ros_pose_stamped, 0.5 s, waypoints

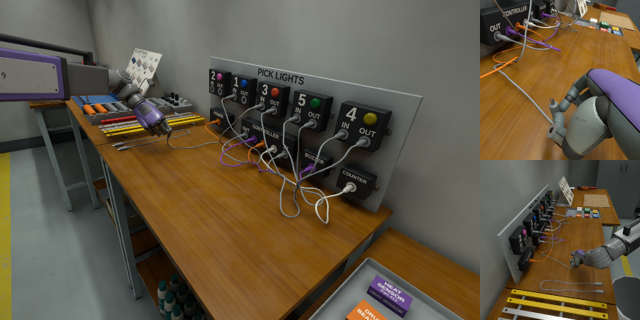R 627 255 55, 48 -2 -88, -4 -100 0, 0, tips 20 39 104, 19 58 104, 7 32 69, -8 29 64, -17 31 56. Base. Camera 257 -513 390, 61 64 -46, 74 -67 6
pose: {position: {x: 0.6265, y: 0.2547, z: 0.0546}, orientation: {x: 0.969, y: -0.021, z: 0.245, w: 0.005}}
gripper: {position: 0.0000}
thumb: {thumb_x: 0.0196, thumb_y: 0.0390, thumb_z: 0.1039}
index: {index_x: 0.0189, index_y: 0.0577, index_z: 0.1044}
middle: {middle_x: 0.0069, middle_y: 0.0324, middle_z: 0.0694}
ring: {ring_x: -0.0079, ring_y: 0.0289, ring_z: 0.0635}
little: {little_x: -0.0173, little_y: 0.0309, little_z: 0.0560}
base: {forward: 0.0000, left: 0.0000, turn_left: 0.000}

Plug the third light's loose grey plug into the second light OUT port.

pose: {position: {x: 0.6228, y: 0.2548, z: 0.0518}, orientation: {x: 0.970, y: -0.022, z: 0.243, w: 0.004}}
thumb: {thumb_x: 0.0197, thumb_y: 0.0509, thumb_z: 0.0951}
index: {index_x: 0.0219, index_y: 0.0446, index_z: 0.0944}
middle: {middle_x: 0.0068, middle_y: 0.0321, middle_z: 0.0686}
ring: {ring_x: -0.0079, ring_y: 0.0279, ring_z: 0.0615}
little: {little_x: -0.0163, little_y: 0.0309, little_z: 0.0550}
base: {forward: 0.0001, left: 0.0000, turn_left: 0.000}
